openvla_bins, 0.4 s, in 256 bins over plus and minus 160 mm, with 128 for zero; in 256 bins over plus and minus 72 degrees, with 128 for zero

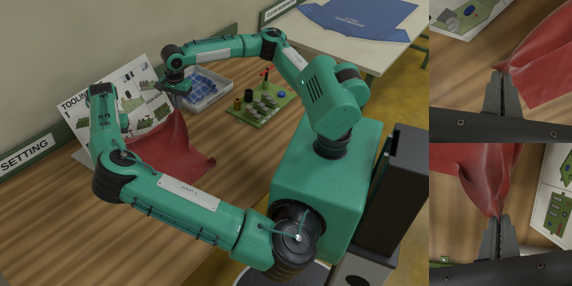R -140 -141 1398, 1 72 69, -93 -25 27, 3. L -331 8 1237, 0 72 69, 100 -4 4, 2. Base. Camera 1023, -1 -72 -69

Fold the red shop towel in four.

130 122 121 128 126 126 13 130 122 122 128 128 128 3 128 128 128
